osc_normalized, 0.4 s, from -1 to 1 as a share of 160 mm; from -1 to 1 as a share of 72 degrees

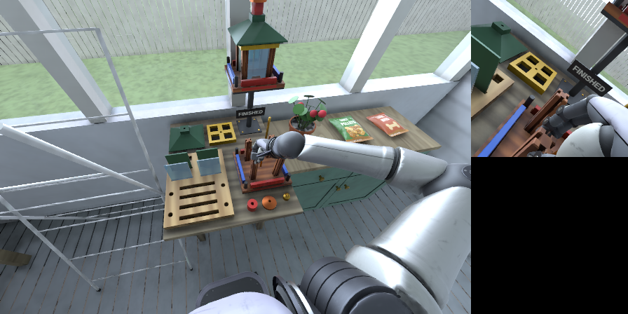R 479 -195 950, 4 25 -97, 99 -12 1, 15, tips 13 26 104, 19 52 105, 5 53 105, -9 36 47. Base. Head -15 51. Camera 122 -22 1441, 61 -17 -78, -27 -96 0

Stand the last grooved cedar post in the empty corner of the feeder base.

[-0.002, -0.001, -0.072, 0.000, 0.000, 0.000, 1.00, -0.001, 0.004, -0.006, 0.000, 0.000, 0.000, 0.000, 0.000, 0.000, 0.000, 0.000, 0.000, 0.000, 0.000, 0.000, 0.000, 0.000]
